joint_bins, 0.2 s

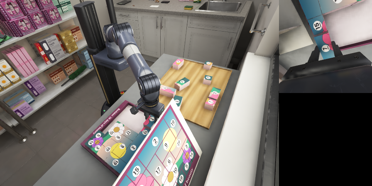R joints 36 77 20 0 83 56, 609 -399 67, 0 0 -100, -100 4 0, 42. Torso joints 556. Base. Camera 845 -746 653, -46 56 -69, 83 56 -10

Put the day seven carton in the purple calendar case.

128 133 126 128 125 128 75 128 128 128 128
